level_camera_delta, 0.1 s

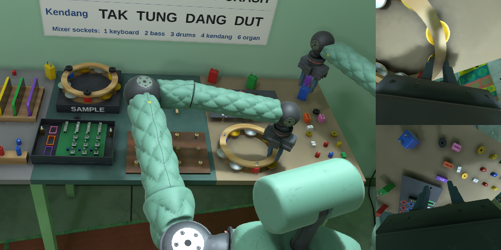R 585 1011 1399, -1 100 0, 63 0 -77, 44. L 433 1129 1106, 0 100 0, 84 0 -54, 22. Base. Camera 1166, 7 67 74, 100 -10 0

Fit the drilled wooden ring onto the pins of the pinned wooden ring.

R500500500500500500500 L500502500500500500515 B500500500
